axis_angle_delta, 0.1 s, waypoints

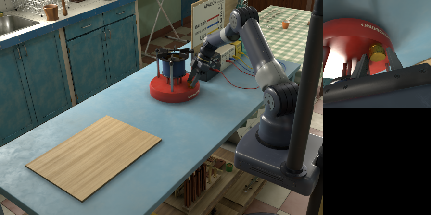R 606 -235 87, 28 38 -88, -80 60 1, 44. Base. Camera -326 1210 970, 53 -68 -51, -80 -60 -4

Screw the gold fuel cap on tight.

position: 0.0 0.0 -0.1; rotation: 0.01 -0.03 1.00 7.0
base: 0.0 0.0 0.0
